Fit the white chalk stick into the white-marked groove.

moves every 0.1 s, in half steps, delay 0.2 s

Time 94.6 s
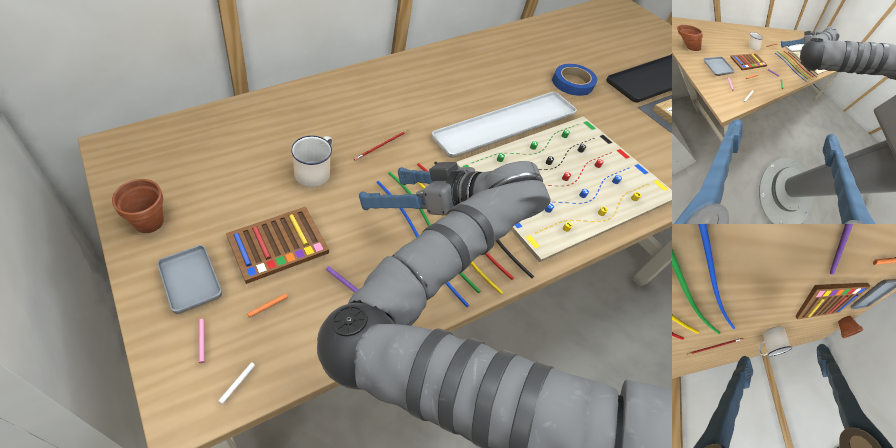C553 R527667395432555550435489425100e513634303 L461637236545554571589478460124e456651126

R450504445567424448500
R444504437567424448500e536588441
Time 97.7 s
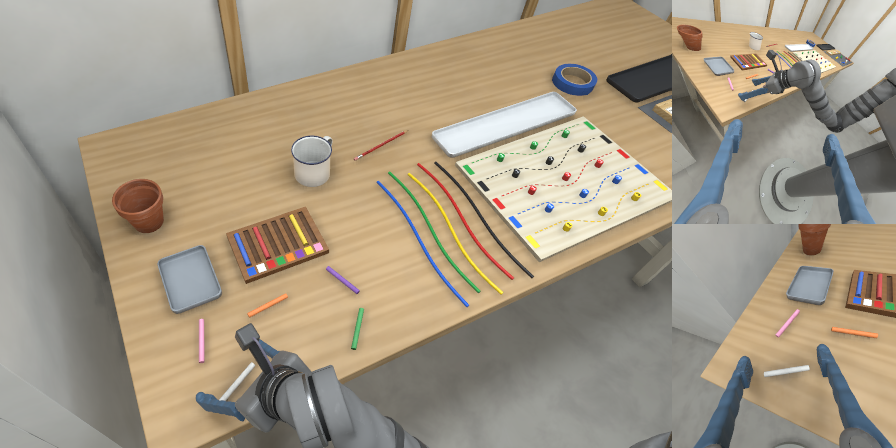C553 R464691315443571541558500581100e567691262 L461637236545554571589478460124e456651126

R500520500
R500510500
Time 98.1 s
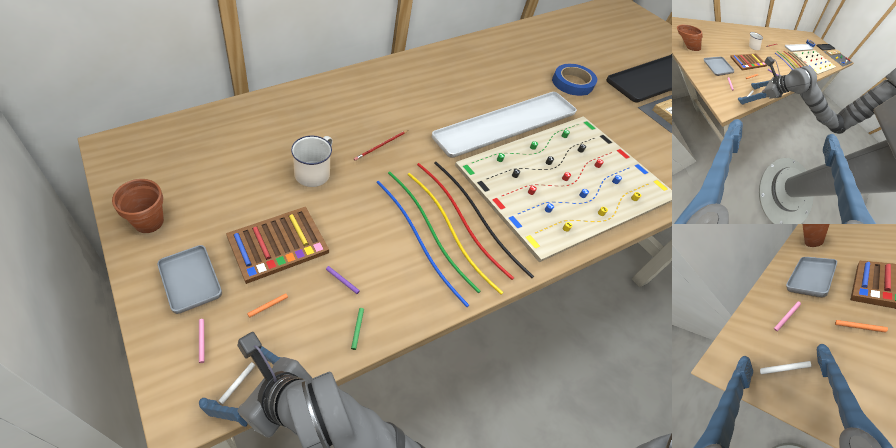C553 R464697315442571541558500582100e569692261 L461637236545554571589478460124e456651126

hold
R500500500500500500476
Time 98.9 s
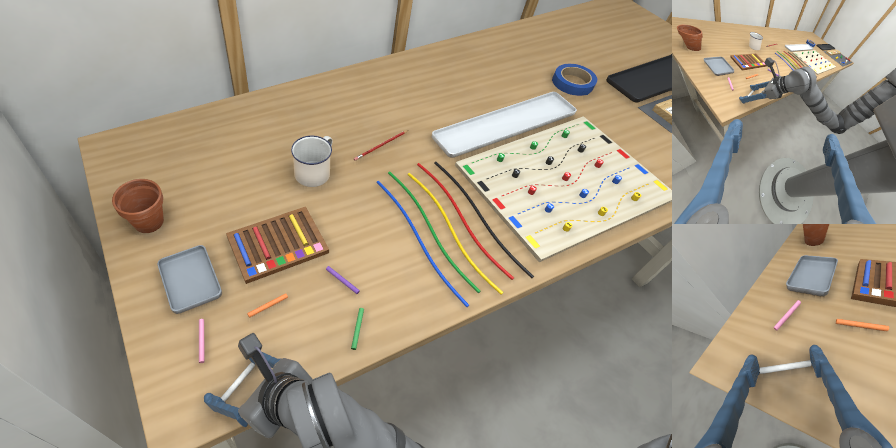C553 R464697315442571541558500582079e570692261 L461637236545554571589478460124e456651126

R500500500500500500496
hold
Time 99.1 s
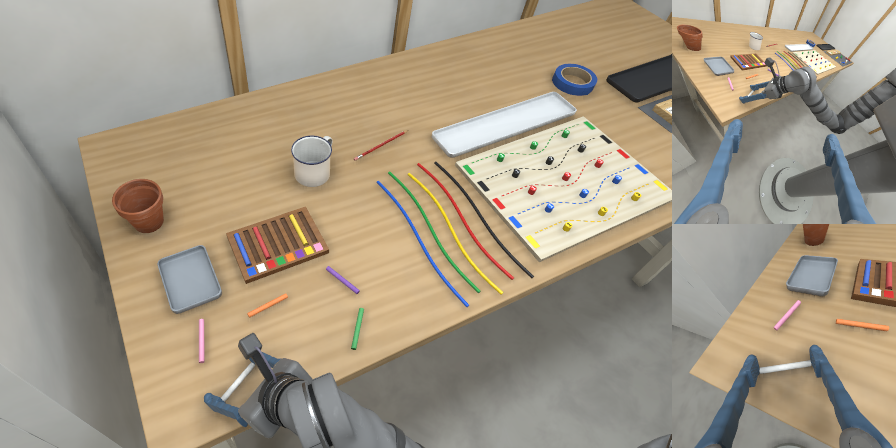C553 R464697315442571541558500582079e570692261 L461637236545554571589478460124e456651126

hold
R499478507500498500500
R498456517500494500500
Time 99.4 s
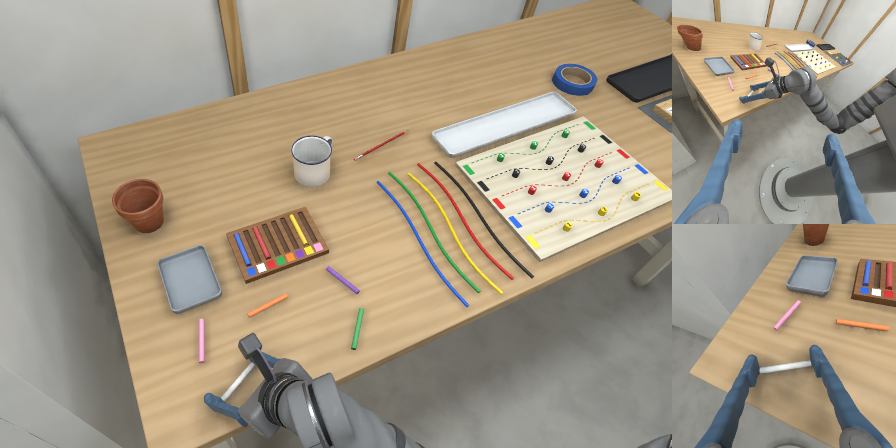C553 R464697315442571541558500582079e570692261 L461637236545554571589478460124e456651126

R497440538500482500500
R496436560499470501500
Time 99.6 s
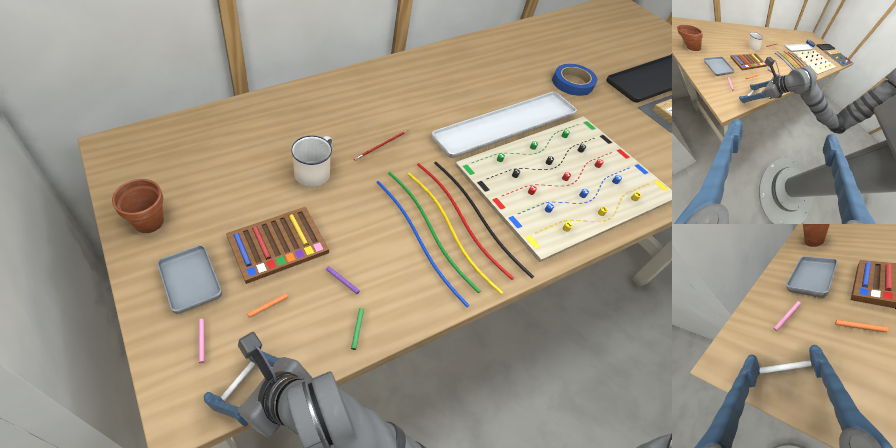C553 R464696315442571541557500582079e570692261 L461637236545554571589478460124e456651126

R497442579500460503500
R495448591500454503500e491480615
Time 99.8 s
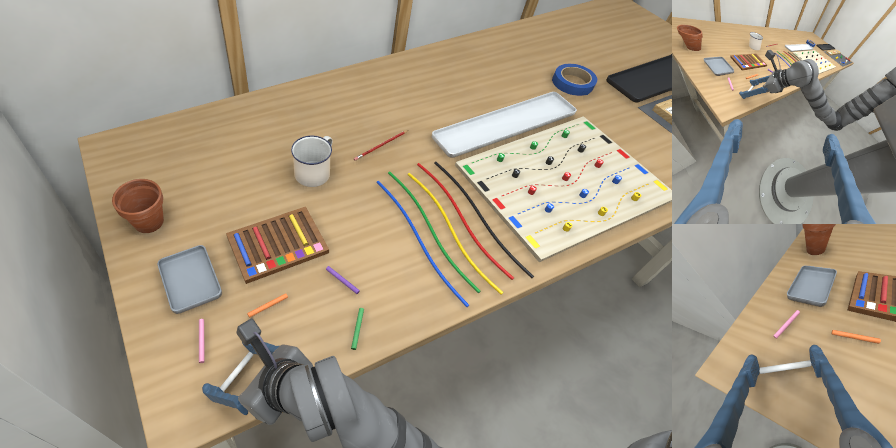C553 R464691318440571538553500585079e568691265 L461637236545554571589478460124e456651126

R496460598500452503500e470476582
R495466602500452503500e430472534
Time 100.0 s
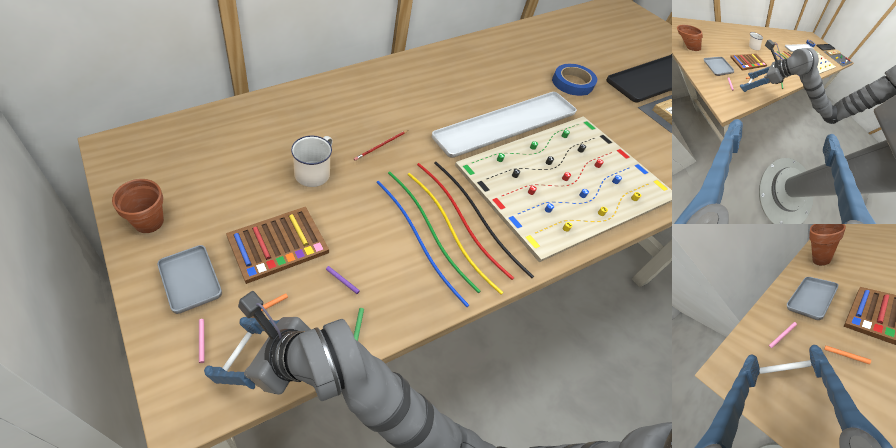C553 R464686325436570531543500590079e567690275 L461637236545554571589478460124e456651126

R497476603500454503500e398464506
R495482602500454503500e387452513
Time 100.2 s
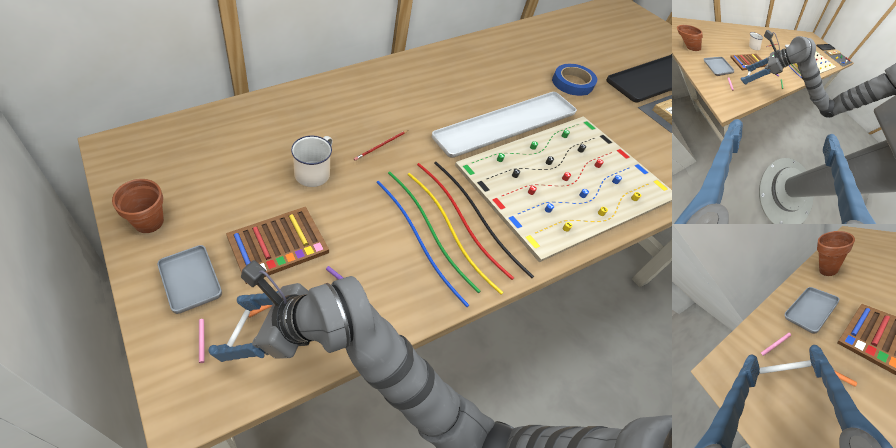C553 R464683333432570522530500595079e566688283 L461637236545554571589478460124e456651126

R495492599500454503500e398442539
R495496599502454504500e418434568
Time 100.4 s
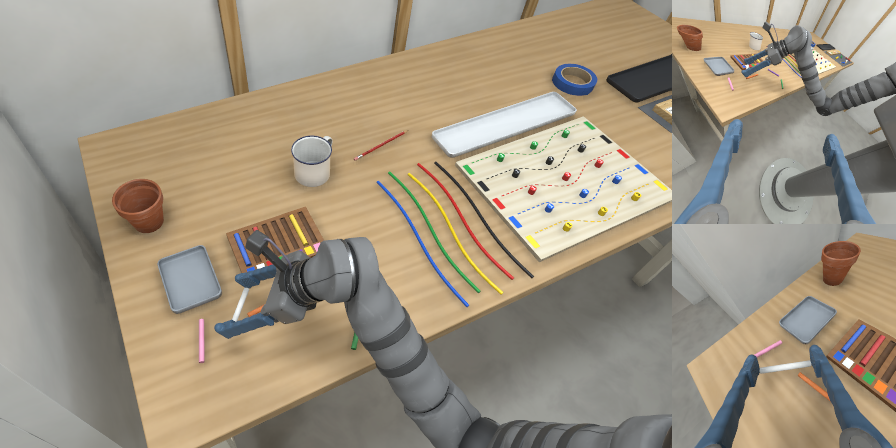C553 R463681342429569512517501598079e559686285 L461637236545554571589478460124e456651126

R497500601503454503500e437428589
R497504603503454503500e451420605
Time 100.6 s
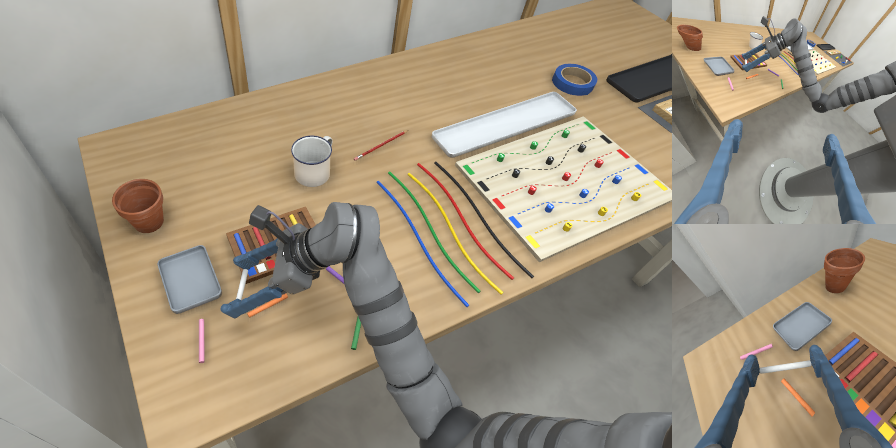C553 R463680350427569502504501600079e550681287 L461638236545554571589478460124e456651126

R498512602501454501500e463410616
R498518599500454503500e473400620
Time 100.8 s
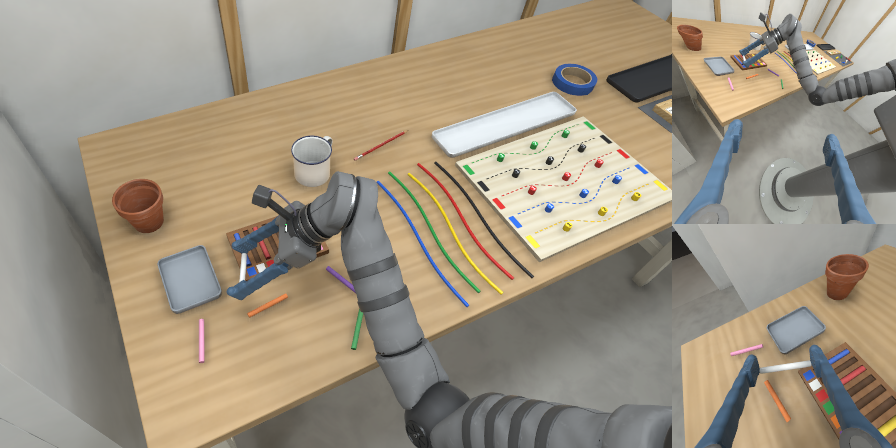C553 R463680358427568493491501600079e544676294 L461637236545554571589478460124e456651126

R499528589500458503500e479396611
R501534575500464503500e484396597
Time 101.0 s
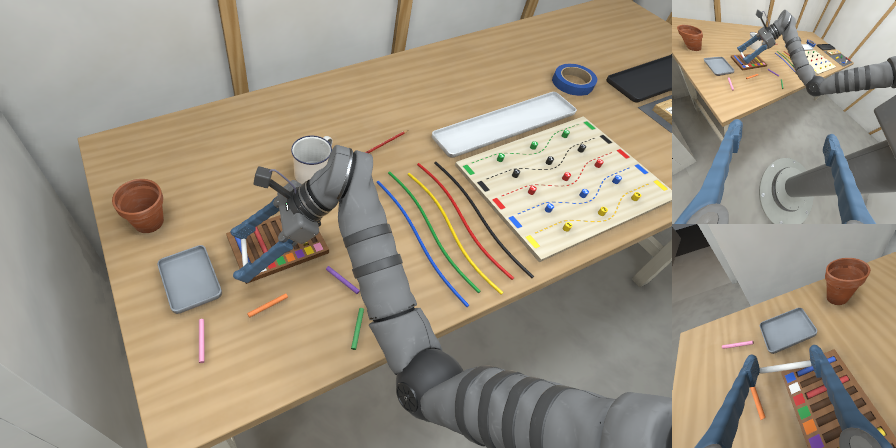C553 R463681367428568483477501597079e541669304 L461637236545554571589478460124e456651126

R500538552501476501500e487420567
R501534531503486500500e491448539
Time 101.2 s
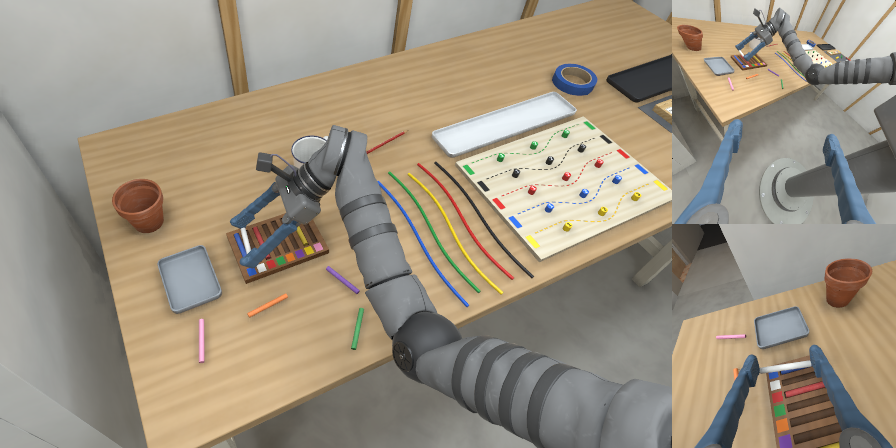C553 R463684374430567473465501594079e539660314 L461637236545554571589478460124e456651126

R501526514
hold
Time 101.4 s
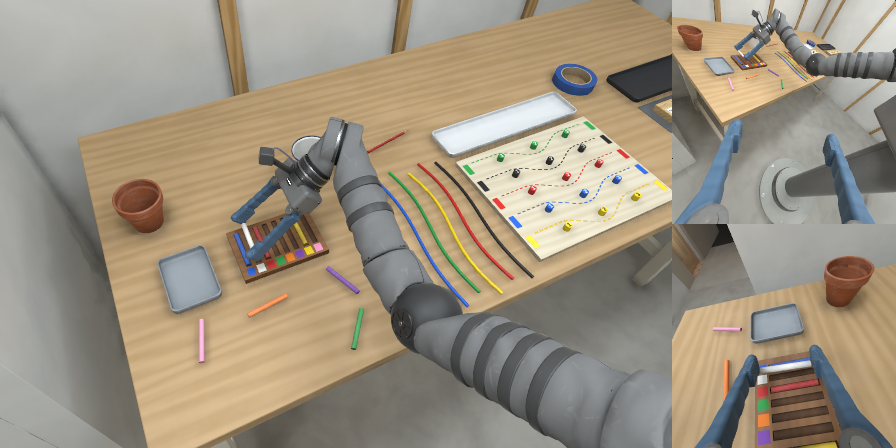C553 R463687379432566468459501591079e538652321 L461637236545554571589478460124e456651126

hold
hold
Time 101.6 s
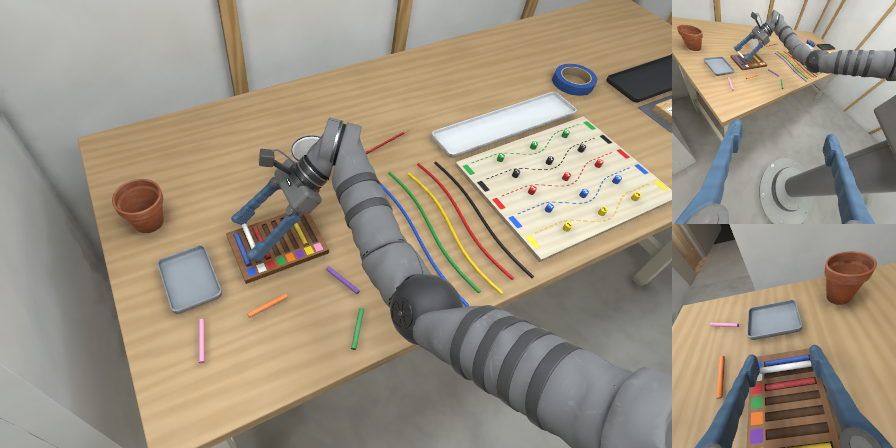C553 R463689380432566468457500591079e538649323 L461638236545554571589478460124e456651126

hold
R499516501
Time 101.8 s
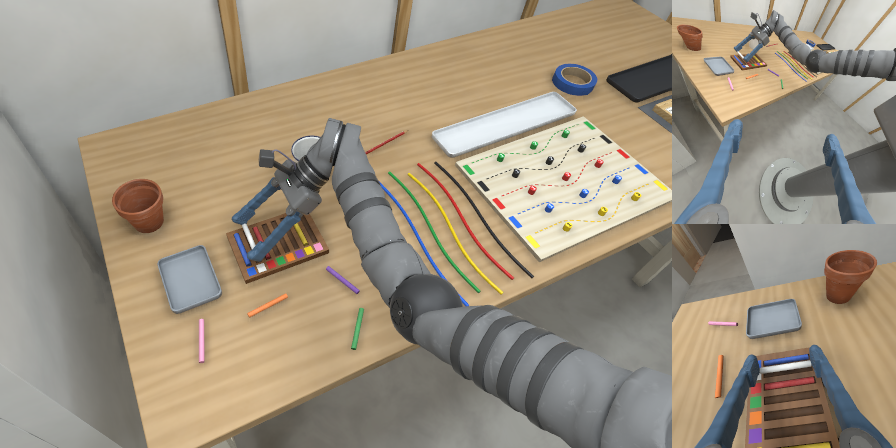C553 R463689380433567468458500591079e537649323 L461638236545554571589478460124e456651126

R499528501501498499500e492490500
R500530503e489488500
R500520500e489490498
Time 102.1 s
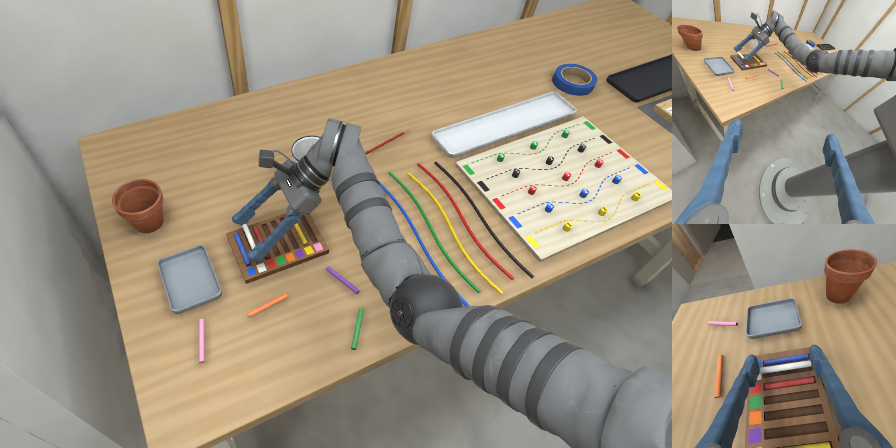C553 R463690380433567468458500591079e537649323 L461637236545554571589478460124e456651126

R500510500
hold
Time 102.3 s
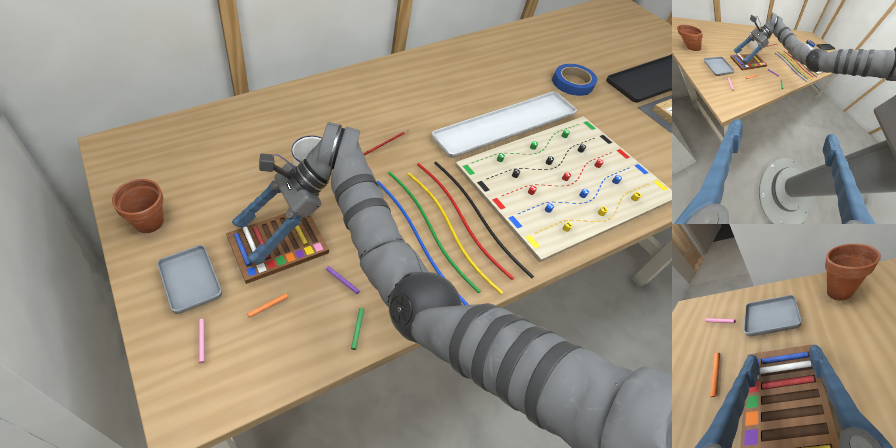C553 R463692380433567468457500590079e537648323 L461637236545554571589478460124e456651126

hold
R500502500
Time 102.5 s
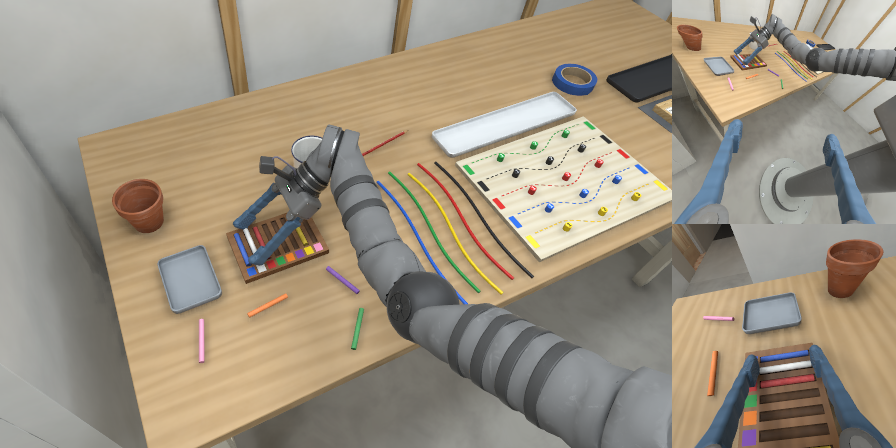C553 R463693380433567468457500590079e536647323 L461637236545554571589478460124e456651126

hold
hold
R500500500500500500513
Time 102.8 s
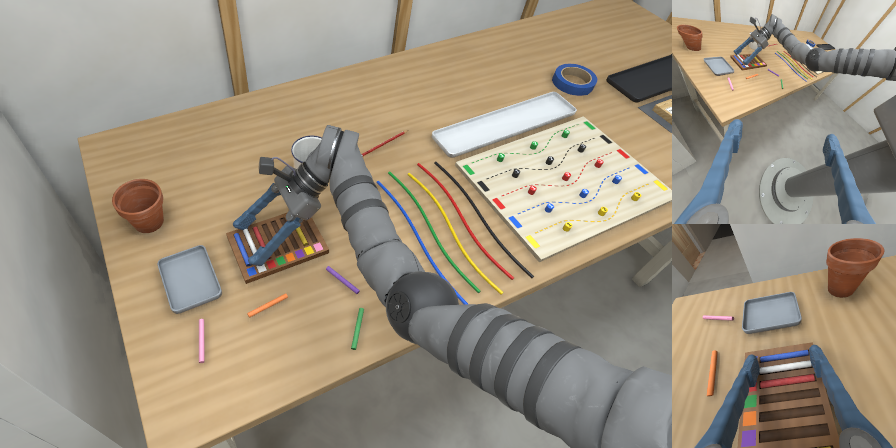C553 R463694380433567468457500590079e536647323 L461637236545554571589478460124e456651126

hold
hold
hold
